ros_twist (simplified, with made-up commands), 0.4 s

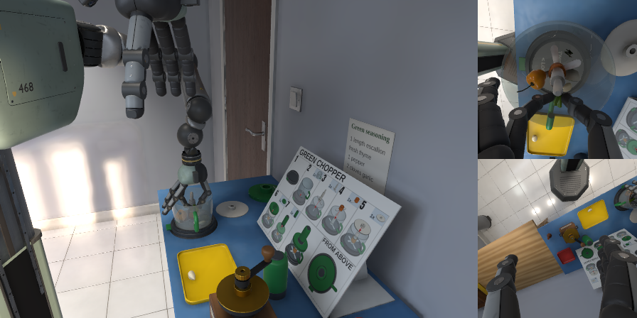R 442 -201 1379, 0 0 -100, 0 100 0, 126, tips 0 -75 145, 23 74 147, 0 74 147, -23 74 147. L 353 262 954, 0 0 -100, 90 44 0, 10, tips 0 15 145, 23 -91 138, 0 -12 147, -23 -96 135. Base. Camera 584 -583 1436, -9 93 -35, 100 10 -1

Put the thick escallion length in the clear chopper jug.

right_twist: {linear: {x: -0.001, y: 0.000, z: 0.000}, angular: {x: 0.00, y: 0.00, z: 0.00}}
right_gripper: {position: 0.126}
right_thumb: {thumb_x: 0.000, thumb_y: 0.000, thumb_z: 0.000}
right_index: {index_x: 0.000, index_y: 0.000, index_z: 0.000}
right_middle: {middle_x: 0.000, middle_y: 0.000, middle_z: 0.000}
right_ring: {ring_x: 0.000, ring_y: 0.000, ring_z: 0.000}
left_twist: {linear: {x: -0.002, y: 0.001, z: -0.017}, angular: {x: 0.00, y: 0.00, z: 0.00}}
left_gripper: {position: 0.000}
left_thumb: {thumb_x: 0.000, thumb_y: 0.000, thumb_z: 0.000}
left_index: {index_x: 0.000, index_y: 0.000, index_z: 0.000}
left_middle: {middle_x: 0.000, middle_y: 0.000, middle_z: 0.000}
left_ring: {ring_x: 0.000, ring_y: 0.000, ring_z: 0.000}
cmd_vel: {linear: {x: 0.000, y: 0.000}, angular: {z: 0.000}}
